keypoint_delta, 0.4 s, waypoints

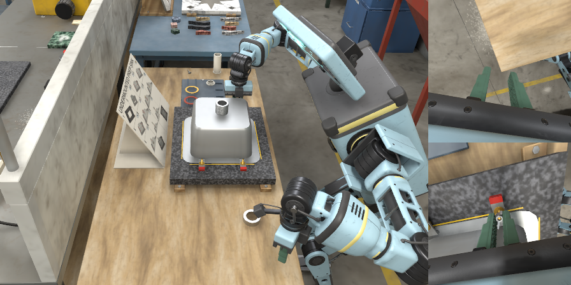R 128 987 1434, -1 100 -7, 100 1 4, 12. L 214 886 641, 0 100 0, 50 0 87, 31. Base. Camera 1076, 2 63 77, 100 -3 0

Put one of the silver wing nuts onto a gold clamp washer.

R500508500512500500488500499 L500500500 B500500500
